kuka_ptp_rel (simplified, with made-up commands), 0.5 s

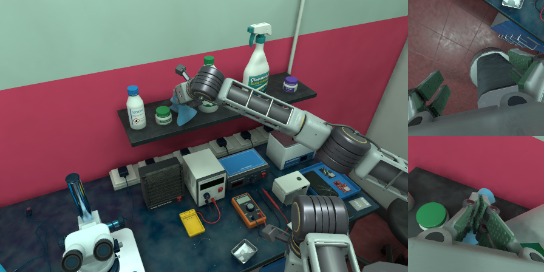R joints 108 6 -77 15 -140 74 -132, 897 -358 355, 61 -53 -58, -65 -76 1, 2. L joints 121 39 -91 109 -61 99 -108, 446 85 233, 0 0 -100, 0 -100 0, 112. Torso joints 125. Camera 520 442 882, 27 -74 -62, -94 -34 1

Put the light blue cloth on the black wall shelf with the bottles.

R: PTP_REL {A1 -0.45, A2 -2.04, A3 -0.84, A4 -4.74, A5 1.07, A6 -2.72, A7 -1.16}
R: GRIP(29.5)
L: PTP_REL {A1 0.04, A2 -0.02, A3 0.03, A4 -0.05, A5 0.05, A6 0.05, A7 -0.01}
